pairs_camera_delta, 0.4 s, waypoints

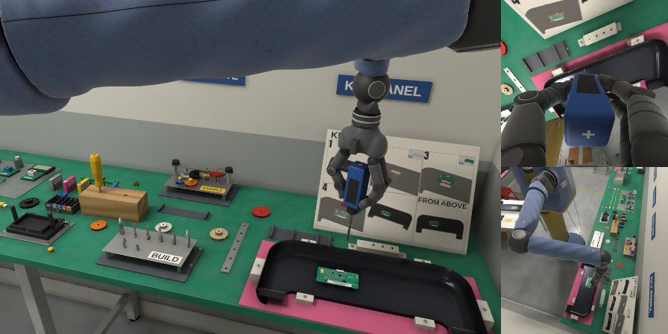R 250 67 918, -2 90 43, 78 28 -56, 36, tips 0 -28 176, 15 30 178, -15 30 178. Base. Camera 680, 2 -89 -45

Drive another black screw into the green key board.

position x=+77 y=-14 z=+46 rotation rx=+0.1 ry=+0.2 rz=-0.4 grip=-15 thumb thumb_x=+0 thumb_y=+27 thumb_z=-11 index index_x=+0 index_y=-23 index_z=-8 middle middle_x=+0 middle_y=-22 middle_z=-7 | base forward=+0 left=+0 turn_left=+0.0
